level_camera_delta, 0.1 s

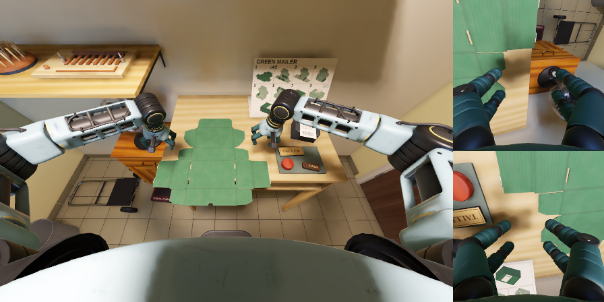R 153 519 380, -9 98 16, -99 -10 5, 46, tips 18 -32 131, 19 31 131, -19 30 131, -19 -30 131. L -273 510 358, -26 95 15, -96 -26 -4, 74, tips 19 45 131, 19 -45 132, -19 -44 132, -19 45 132. Base. Head 0 58. Camera 1522, 0 85 53, 100 0 0

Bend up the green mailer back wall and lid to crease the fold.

R497520518498516534514t500493500i500508500m500508500r500492500 L535528453496503478536t500518500i500481500m500482500r500518500 B500500500
